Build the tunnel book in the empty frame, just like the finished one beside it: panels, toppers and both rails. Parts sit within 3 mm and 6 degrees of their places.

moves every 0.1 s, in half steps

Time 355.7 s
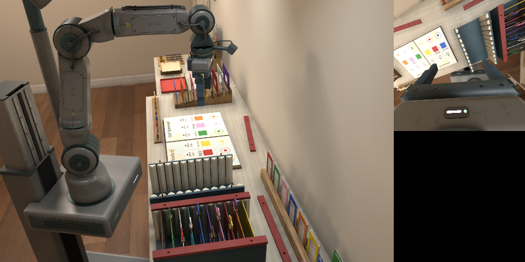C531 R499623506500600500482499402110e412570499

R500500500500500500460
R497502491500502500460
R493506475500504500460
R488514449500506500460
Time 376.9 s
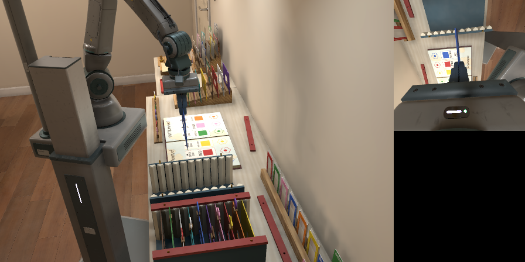C531 R481643515500600501401500487001e427539568

R511502390
R513502389
R512502392
R510512409
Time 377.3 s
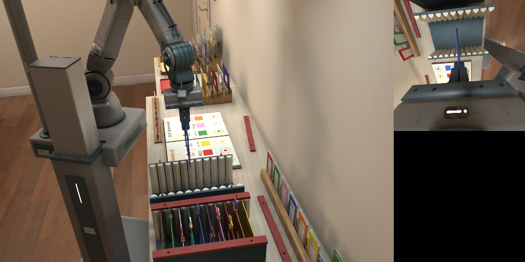C531 R484643491500600501401500486001e444547559

R506526430
R502534459
R502534482
R501522497
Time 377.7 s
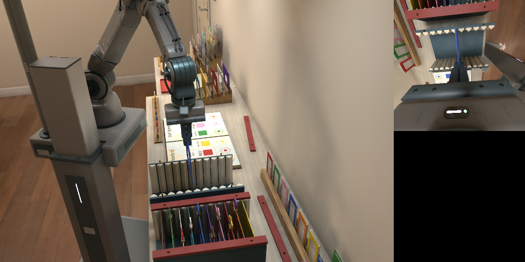C531 R485650481500600501401500486001e452552552

hold
hold
hold
hold
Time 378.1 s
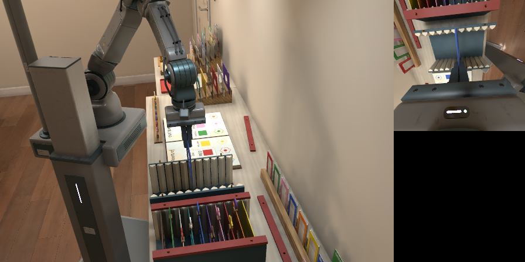C531 R485651481500600500401500486001e452553552

R498510501
R496520501500498500500
R498532501
R500538500
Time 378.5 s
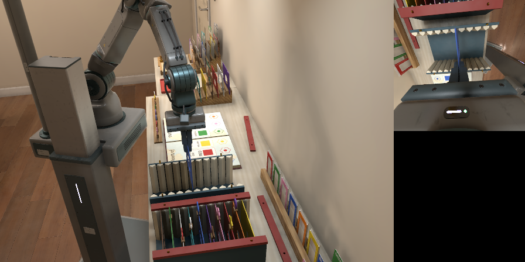C531 R485655481500600500401500485001e453554551

R500548500
R500558500
R498570501
R498578501
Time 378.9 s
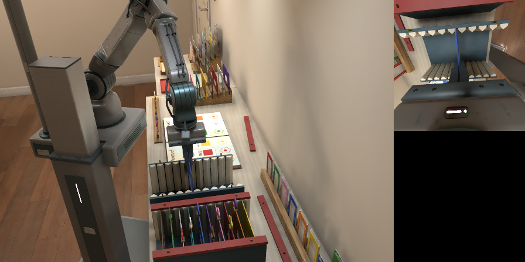C531 R485669481500600500401500486001e458558548

R500578500
R500572500
R498554501
R498534501
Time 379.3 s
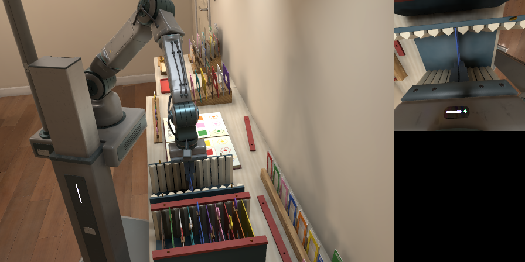C531 R485683481500600500401500486001e464565543

R498516501
hold
hold
R500500500500500500500
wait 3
R500500500500500500513
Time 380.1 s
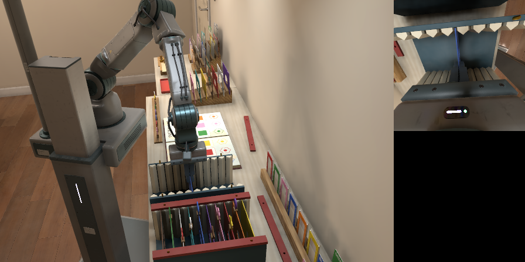C531 R485684481500600500401500486001e465566542

hold
hold
hold
hold
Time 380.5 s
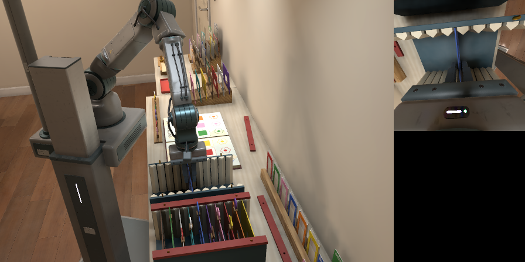C531 R485684481500600500401500486014e465566542

hold
R500482500
R499464503
R497438516498500501500
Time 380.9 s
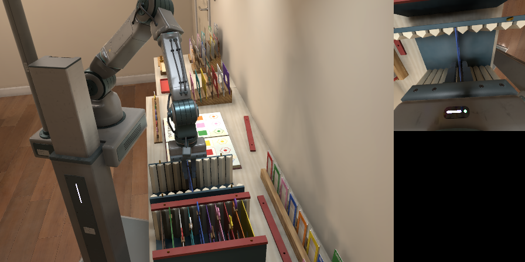C531 R484679482500600500401500486014e463564543

R496422536
R497434567
R495460591500500500504
R493482605
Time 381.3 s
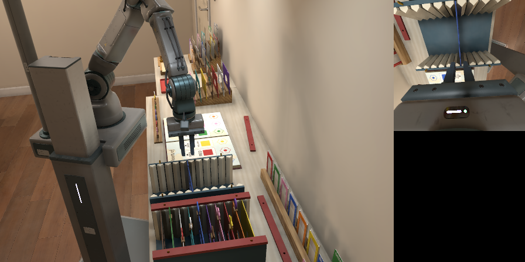C531 R483667497501600499401501486018e454553556

R491494610
R491500612
R494500613
R493500611
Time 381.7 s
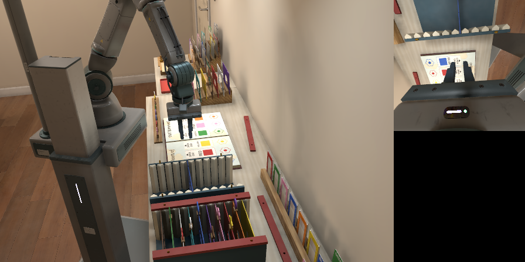C531 R481667521501600499401500486018e444547569

R491500612
R491500612
R494500613
R493500611
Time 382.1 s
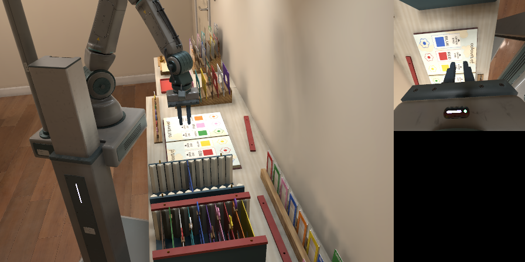C531 R479667545500600499401500486018e433542578

R491500612
R493500611
R493500611
R491500612
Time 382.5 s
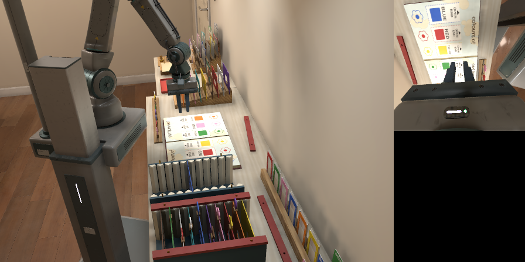C531 R477667569500600499401500486018e425541585

R492500613
R492500613
R493500611
R491500612
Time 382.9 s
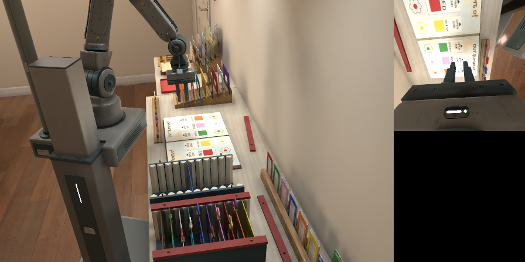C531 R475667593500600499401500486018e419541592

R491498612
R491500612
R493500611
R494500613503500501500
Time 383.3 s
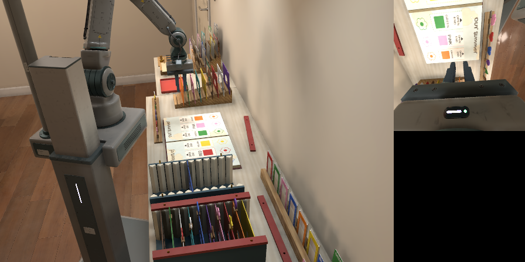C531 R474667618500600499401500486018e416544602

R492500613
R491500612502500499500
R491500610
R491500612
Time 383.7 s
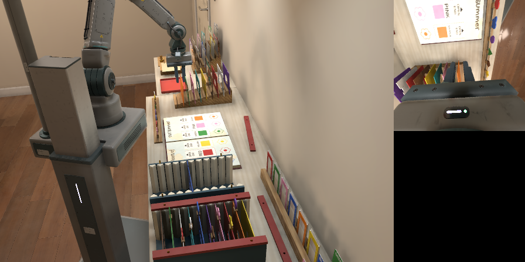C531 R471667642500600499401500486018e412549614

R493500611
R493500609
R493504605
R494514589
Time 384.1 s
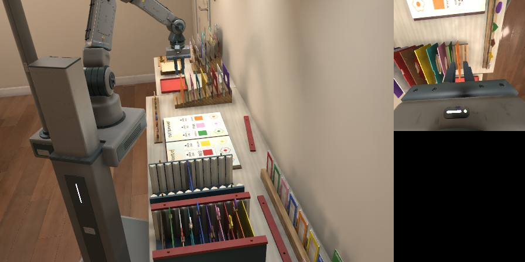C531 R470667665500600499401500486018e410556625

R495528570
R497534539
R499534515
R501522504
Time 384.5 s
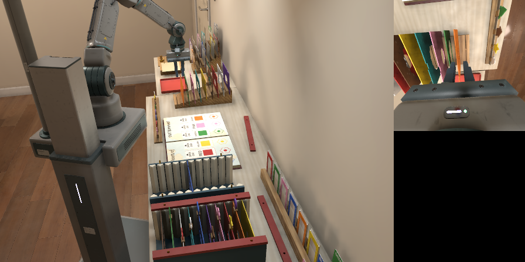C531 R469674672500600499401500486018e411563633

hold
hold
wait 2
R500508500
R500518500
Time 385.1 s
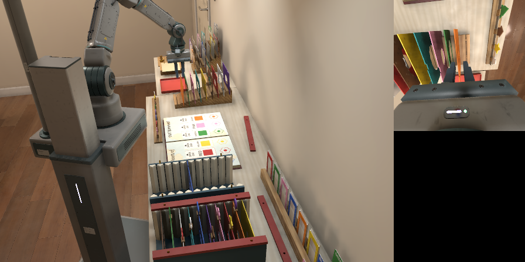C531 R469675672500600500401500486018e411563633

R500532500
R500538500
R500532500
R500524500
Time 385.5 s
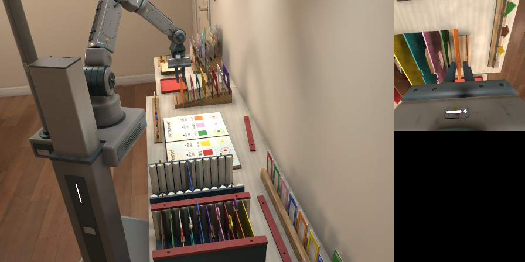C531 R469682672500600500401500486018e413567636

R500512500
hold
hold
R499500498501500502482
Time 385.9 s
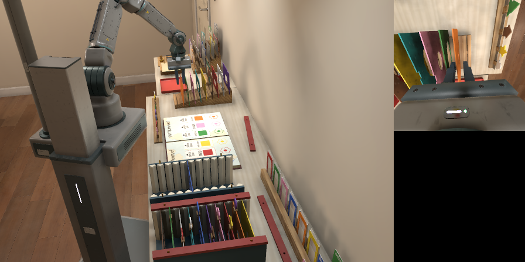C531 R469684672500600500401500486018e413567637

hold
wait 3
R500500500500500500500
hold
hold
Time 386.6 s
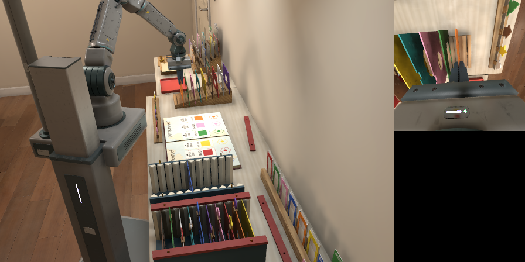C531 R469684672500600500401500486001e414567637

R500482500
R499462498
R500438489
R502420476
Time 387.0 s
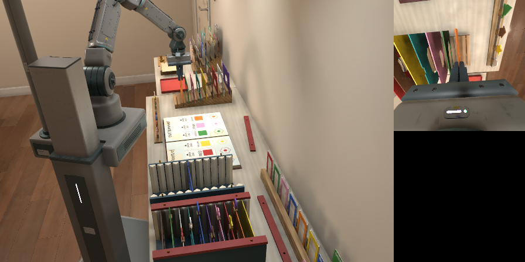C531 R469677671500600500401500486001e412563633

R506410457
R509410442
R510410435
R511414430
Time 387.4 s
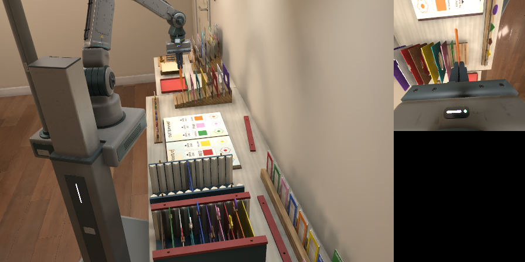C531 R471657660500600500401500486001e409552620

R511426419
R515440412
R520460401
R523478394
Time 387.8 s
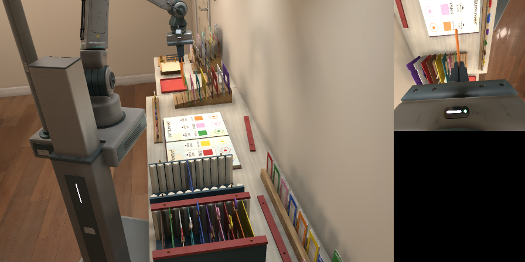C531 R474644641500600501401500486001e408543603

R524492391
R524498391
R524500391
R524500391
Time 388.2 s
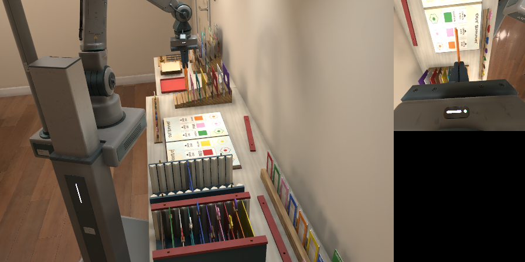C531 R480643618500600501401500486001e410539590

R524500389
R524498391
R524500391
R524500391
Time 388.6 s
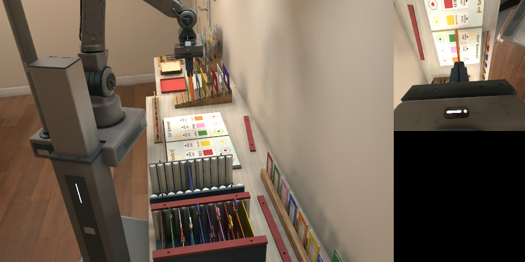C531 R485643594500600501401500486001e412537582

R523500392
R522500390
R524500391
R526500391
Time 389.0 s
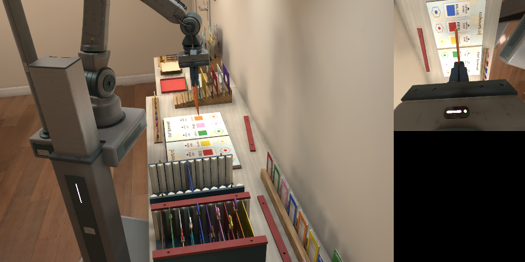C531 R490643571499600501401500486001e417538581

R526500391
R524500391
R523500392
R524500391
